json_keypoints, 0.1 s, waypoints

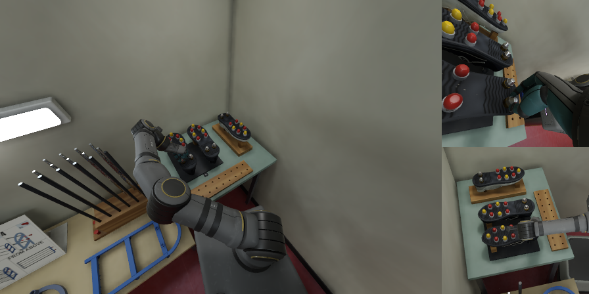R 465 173 935, 0 -1 -100, -39 -92 1, 3, tips 5 29 103, 15 51 105, 6 38 53. Base. Camera 15 135 1490, 63 -21 -75, -32 -95 0
{"arm": {"points": [465.3, 173.5, 1055.5, 469.7, 183.3, 935.4, 460.7, 161.8, 935.6], "thumb": [4.9, 28.6, 103.0], "index": [14.6, 51.1, 104.8], "middle": [5.7, 38.1, 52.6]}, "base": [0.0, 0.0, 0.000]}

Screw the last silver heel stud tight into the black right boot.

{"arm": {"points": [464.2, 173.5, 1055.7, 468.4, 183.2, 935.6, 459.5, 162.4, 935.8], "thumb": [5.0, 27.8, 103.0], "index": [15.1, 51.7, 104.8], "middle": [5.7, 38.1, 52.5]}}
